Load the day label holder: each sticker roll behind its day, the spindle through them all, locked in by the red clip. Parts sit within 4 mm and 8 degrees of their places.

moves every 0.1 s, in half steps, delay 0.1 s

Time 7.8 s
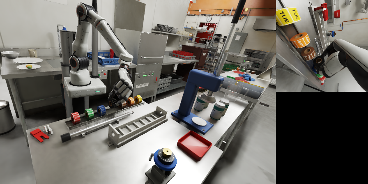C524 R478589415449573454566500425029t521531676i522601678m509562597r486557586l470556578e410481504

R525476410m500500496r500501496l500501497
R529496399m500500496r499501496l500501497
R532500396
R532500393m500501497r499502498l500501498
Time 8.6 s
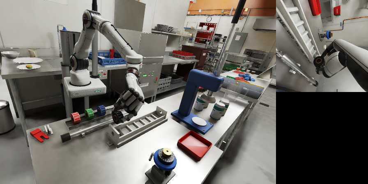C524 R492585370447573456565502424030t521531677i522601678m509564589r486560580l469559572e429493482

R512498456
R506498479
hold
hold
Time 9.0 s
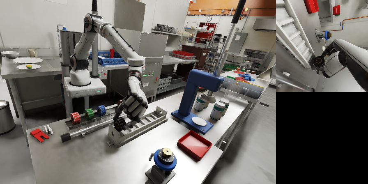C524 R494585364448573455566500425030t521531677i522601678m509564589r486560580l469559572e431496479

R498498501
hold
hold
R497498500
hold
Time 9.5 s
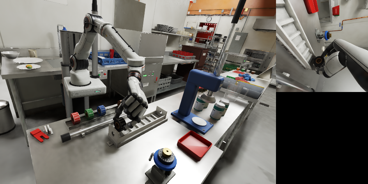C524 R494585363448573455566500425030t521531677i522601678m509564589r486560580l469559572e431496479

hold
hold
R498496501
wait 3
R497508503
R494520502
R494526502
R496526501
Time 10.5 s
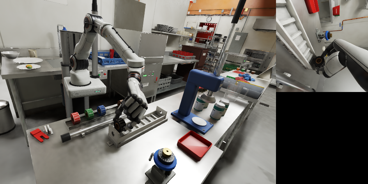C524 R494588364448573455566500425030t521531677i522601678m509564589r486560580l469559572e432497478

R496522501
R497518500t501511498i501488498
R498510501t500504499i500496499
Rt500499500i500501500
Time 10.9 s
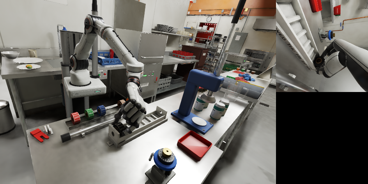C524 R494593364448573455566500425030t521531676i522601678m509564589r486560580l469559572e433498477

R497498503t500499500i500501500
Rt500498500i500502500
Rt500498500i500502500
R497498500t500496500i500503500
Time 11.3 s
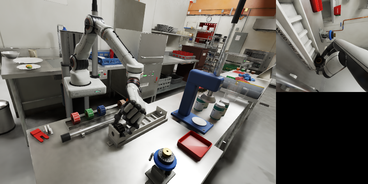C524 R494593364448573455566500425033t521529676i521604678m509564589r486560580l469559572e433498477

Rt500496500m500500501r500500501l500500501
hold
Rm500499503r500499502l500499502
R498496501t500498500i500502500m500499508r500500505l501498505
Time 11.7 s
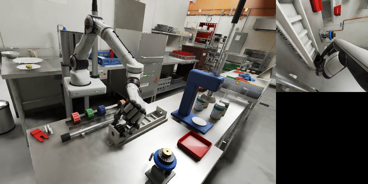C524 R494593364448573455566500425039t521525676i521607678m509564590r486560581l468559573e433498477

R498482501t500496500i500504500m500498510r500499505l500499505
R498466504i500504500m500499510r500496506l501498506
R501450523m500500508r500496506l500500504
R504448544m500500505
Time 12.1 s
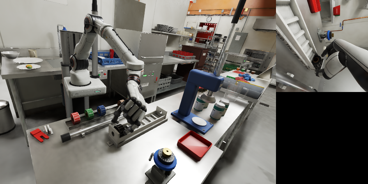C524 R494587365449573454566500425043t521522676i521611678m509562602r486556589l469557580e431495479

R509466574r500500503l501500502
R510494594m500500501r500501502l501500502
R512508603r500501502
R512510603r500501502l500499502
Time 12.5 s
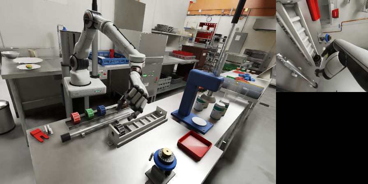C524 R496584384449573454566499425044t521522676i521611678m509562605r486556592l469557583e427490489

R512510603
R512508603501502502500
R512510603l501499501
R512510603501502502500
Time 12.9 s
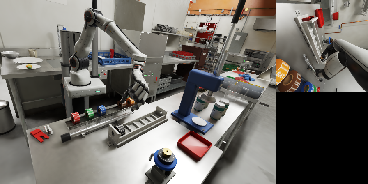C524 R500586407449572453567498425044t521522676i521611678m509562605r486557593l469556584e425487498

R511510604
R511508604
R511508599
R511510593
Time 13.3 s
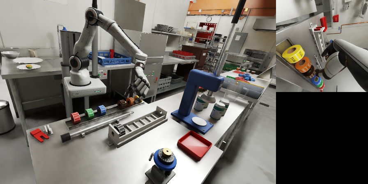C524 R503588430449572453566498425044t521522676i521611678m509562605r486557594l470555585e425485505

R508508570501502502500
R504504541
R500502521
hold
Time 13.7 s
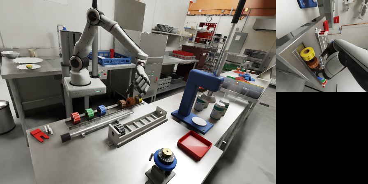C524 R504589441449572453566498425044t521522676i521611678m509562605r486557594l470555585e426486508

hold
hold
R498498501
hold
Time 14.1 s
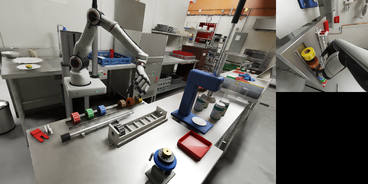C524 R504589441448572454566499425044t521522676i521611678m509562605r486557594l470555585e426486508

hold
hold
R495510497
R492522497t500504500i500497500
R492532497501500502500t500506500i500495500
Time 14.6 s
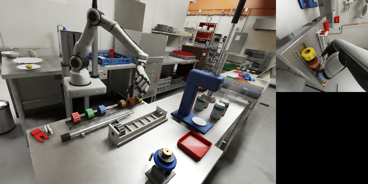C524 R504591440448572454566499425044t521522676i521611678m509562605r486557594l470555585e427486507

R493534498i500495500
R493528498t500505500i500495500
R494522500t500504500i500495500
R497510500t500504500i500495500
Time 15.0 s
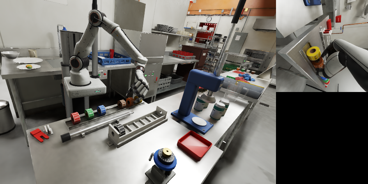C524 R503598440447572455566500425034t521528677i522605678m509562605r486557594l470555585e430487507

Rt500504500i500499500
Rt500504500
Rt500502499i500496499l500500499
Rt501507498i501489498m500500497r500501497l500501497
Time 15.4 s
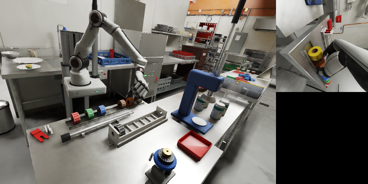C524 R503599440448572454566500425030t521531677i522604678m509562605r486557593l470555585e430488507

R498496501t501512498i501484497m500500495r500500496l501500496
R498482501t501514498r500500496l501501496
R497462497i502486498m500500495r500500496l501501496
R498438483t501515497m500500496r500500496l501501496
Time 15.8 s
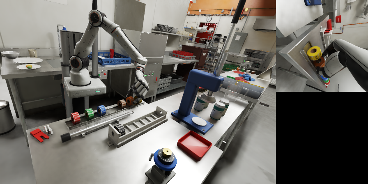C524 R503596440448572454566500425029t522531676i521601678m509562600r486557589l470556580e429487507

R497430466i502486497m500500496r500501496
R496448434m500500496r499501496l500501497
R496474406m500500496r499501496l500501497
R495494393m500500496r499501496l500501497
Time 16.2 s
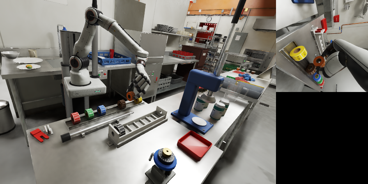C524 R503584426448572455566501425029t522532676i522602678m509562594r486558584l470558576e424485504

R495498390m500501496l500501497
R495500390
R497500389m500502498r500502498l500501498
R497502389496498498500
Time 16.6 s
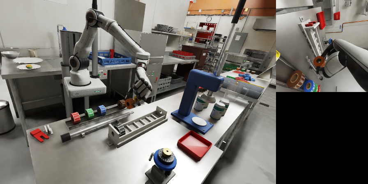C524 R502584401447572456565501424030t522532676i522601678m509563590r486559581l469559573e429489495

R495502393
R494500395m500500499r499502499
R496500400497498497500
R497500423
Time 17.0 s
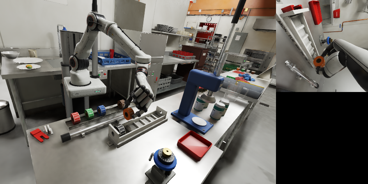C524 R502584378447572455565501424030t522532676i522601678m509564589r485561579l469559572e433495484

R498500454
R499498480
R498498494
hold
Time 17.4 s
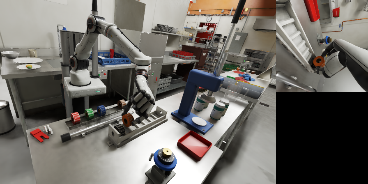C524 R502584372448572455565500424030t522532676i522601678m509564589r485561579l469559572e435497481

R497498500
R497498500499500498500
hold
R498498501
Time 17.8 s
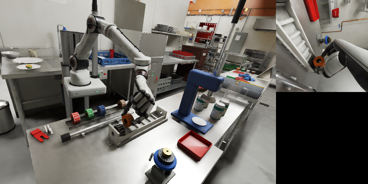C524 R502584371448572454566499425030t522532676i522601678m509564589r485561579l469559572e434496481

hold
R498500501
R496510498
R496520498
R494528500
R496528501
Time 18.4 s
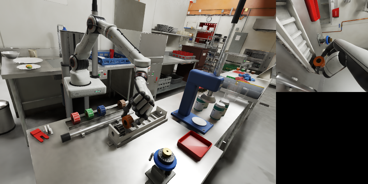C524 R502588371448572454566499425030t522532676i522601678m509564589r485561579l469559572e435498480

R497526500
R497520500t501511498i501489498
Rt500504500i500496500
Rt500499500i500501500
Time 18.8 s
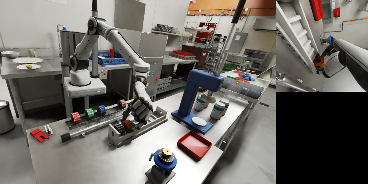C524 R502593371448572454566499424030t522531676i522602678m509564589r485561579l469559572e437499479

Rt500499500i500501500
Rt500498500i500502500
Rt500498500i500502500
Rt500497500i500503500
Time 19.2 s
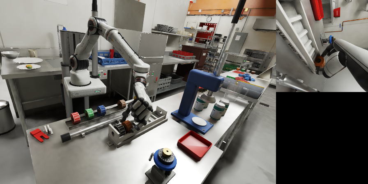C524 R502593371448572454566499425033t522529677i522604678m509564589r485561579l469559572e436499480

Rt500497500m500499502r500499501l500499501
hold
Rm500499504r501499502l500498503
Rt500498500i500502500m500499508r501499502l500498505
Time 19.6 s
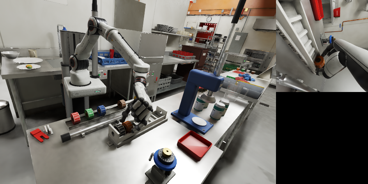C524 R502593371448572454566499425037t521526677i522606678m509563590r486560580l468558573e436499480

R497486500t500495500i500505500m500500509r501498508
R497468500m500500509r500498506l502499508
R494446502m500500507
R487436506m500499505r499500503l501499506
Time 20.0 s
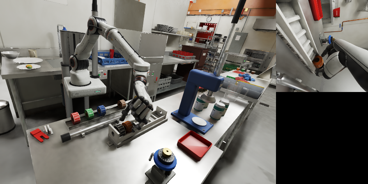C524 R502589371448572454566499425043t521522677i522611678m509562601r487558587l469556580e435497481

R463450519
R435476532r500500503
R417498542m500500501r500500503
R414510545r500500503l501500500
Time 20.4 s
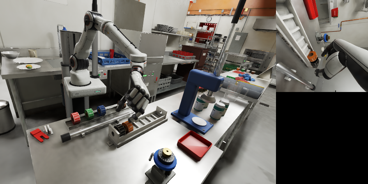C524 R492580376449572453566498425044t522522677i522611678m509561605r486557591l469555584e424489488

R412518544r500500503
R412518544
R413518546
R413518546
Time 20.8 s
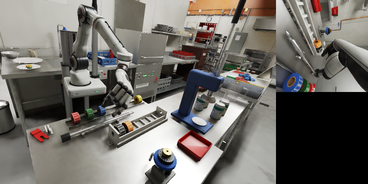C524 R473584385449572453566498425044t521521677i522611678m509562606r486557594l470555584e412483496

R414518545
R422516541
R445512529
R465508517
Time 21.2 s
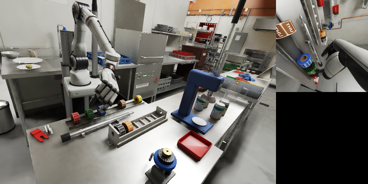C524 R456588394449572453566498425044t521521677i522611678m509562606r486557594l470555584e401480504

R482504507
hold
R498498501501500502500
R498498501
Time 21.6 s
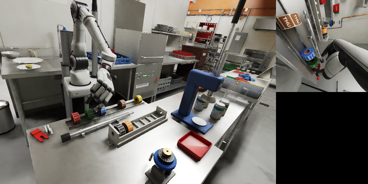C524 R453589396448572453566498425044t521521677i522611678m509562606r486557594l470555584e400479505

hold
hold
R496510498
R492522497501500502500t500504500i500497500
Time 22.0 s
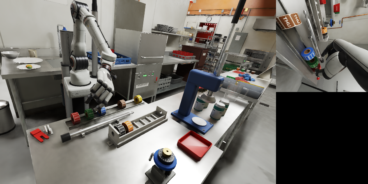C524 R453590396448572454566499425044t521521677i522611678m509562606r486557594l470555584e401479505

R490532495t500506500i500495500
R493536495
R496532498t500505500i500495500
R497522500t500504500i500495500
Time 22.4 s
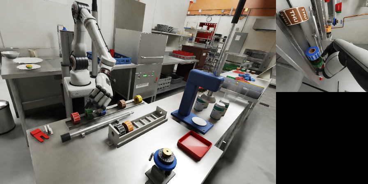C524 R452597395448572454566500425035t522527677i522606678m509562606r486557594l470555584e404480501

R497510500t500504500i500495500
Rt500504500i500495500
Rt500501500i500499500
Rt500506499i500494499m500500498r500500498l500500499
R498500501t501511498i501489498m500499495r500500496l501500496
R498496501t501515497i501485497r500500496
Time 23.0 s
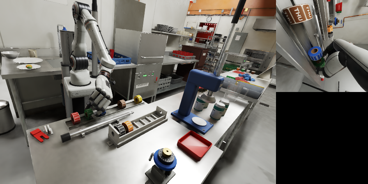C524 R452599394448572454566500425030t521531677i522602678m509562604r486557593l470555584e405481500

R498484501m500500495r500500496l501501496
R500466500t501515497i502484497m500500495r500500496l501501496
R510442499r500500496
R526430496m500500496r500501496l500501497
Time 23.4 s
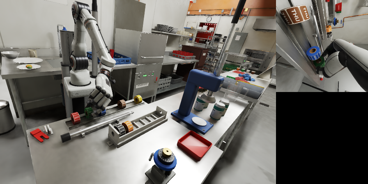C524 R452595394448572454566500425028t522532676i521602678m509561598r486557588l470556579e403480502

R557442493m500500496r499501496l500501497
R584468491
R597490490m500501496r499501496l500501497
R601498489
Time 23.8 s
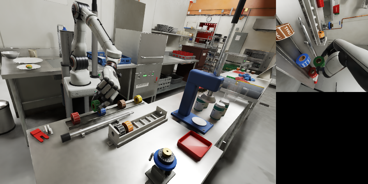C524 R466584393448572454566500425028t521532676i522601678m509561593r486558583l470558575e409481500

R601500489499500498500
R602498486m500502498r500502498l500501499
R599498480
R594500472
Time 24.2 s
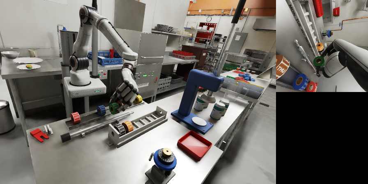C524 R489584390447572455565500424029t521532676i522601678m509563590r486559580l469559573e424488492

R587502460
R575502449
R552500456497498497500
R526498469
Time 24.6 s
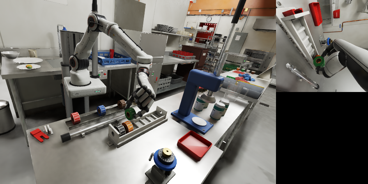C524 R506585383447572455565501424030t521532676i522601678m509564589r486560580l469559573e435495486

R510496484
hold
hold
hold
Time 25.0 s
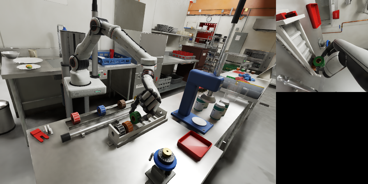C524 R511585379448572454565500424030t521532676i522601678m509564589r486560580l469559573e438498483

hold
hold
R496508498
R495520497
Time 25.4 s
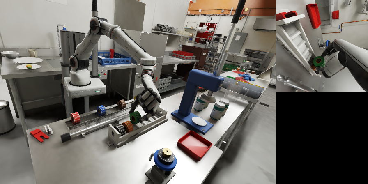C524 R510586378448572454566499425030t521532676i522601678m509564589r486560580l469559573e438498483

R495526497
R496526498
R496524501
R496520501t501511498i501488498r500501500
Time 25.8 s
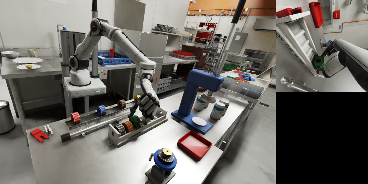C524 R510592378448572454566499424030t521532676i522601678m509564589r486560580l469559573e440500482

Rt500504499i500496499
R498500501t500499500i500501500r500499500
Rt500499500i500501500r500499500
Rt500498500i500502500
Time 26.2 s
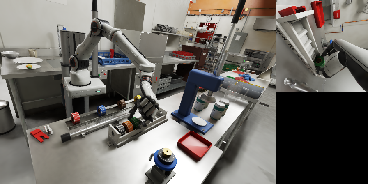C524 R510593378448572454566499425033t522530676i522603678m509564589r486560580l469559573e440500482

R497498500t500498500i500502500
Rt500496500i500504500
Rm500499502r500500502l500499502
hold
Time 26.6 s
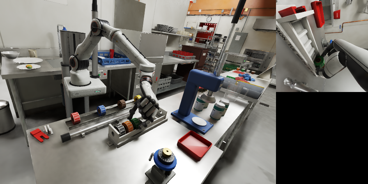C524 R510593378448572454566499425037t521527676i522607678m509564590r486559580l469559573e440500482

Rm500499507r500497504l500500504
R497496500t500497500i500502500m500498510r500496505l500500504
R497484500t500495500i500504500m500499510r500499508l501498507
R497468503t500496500m500500508r500500507
